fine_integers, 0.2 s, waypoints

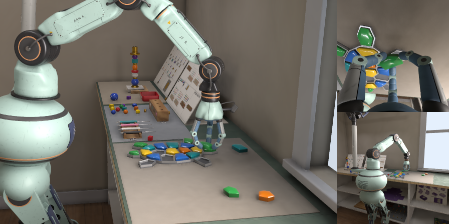R 527 -242 863, -1 1 -100, -36 -93 -1, 33, tips 0 -24 146, 21 12 146, -23 13 146. Base. Camera 97 -1632 1362, 20 94 -26, 98 -20 2
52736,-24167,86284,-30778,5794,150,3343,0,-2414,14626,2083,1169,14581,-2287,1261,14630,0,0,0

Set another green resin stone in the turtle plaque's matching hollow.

51782,-25845,84626,-30284,8245,95,1868,0,-1791,14404,1492,768,14378,-1642,780,14378,3,8,0
